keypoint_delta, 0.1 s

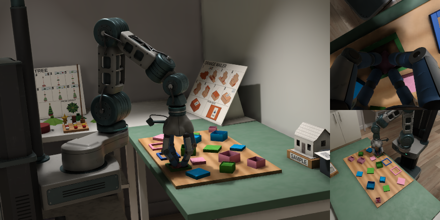R 22 495 1477, 0 100 -1, 84 0 54, 23, tips 0 -21 158, 22 0 157, 0 21 157, -21 0 158. Base. Camera 535, -1 21 98, 100 6 0

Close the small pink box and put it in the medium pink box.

R500502500t500500500i500500500m500501500r499500500 B500500500
